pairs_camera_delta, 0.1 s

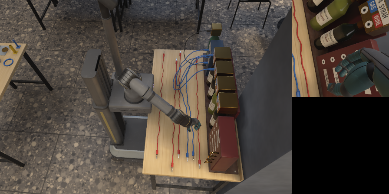R 273 188 1306, 11 71 69, 91 -36 22, 25, tips 13 21 105, 18 58 105, 3 58 105. Base. Camera 1476, -5 -52 -85

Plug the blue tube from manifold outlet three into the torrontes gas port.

position x=-1 y=+67 z=+20 rotation rx=+3.1 ry=+7.0 rz=+10.1 grip=-1 thumb thumb_x=+0 thumb_y=+0 thumb_z=+0 index index_x=+0 index_y=+1 index_z=+0 middle middle_x=+0 middle_y=+0 middle_z=+0 | base forward=+0 left=+0 turn_left=+0.0
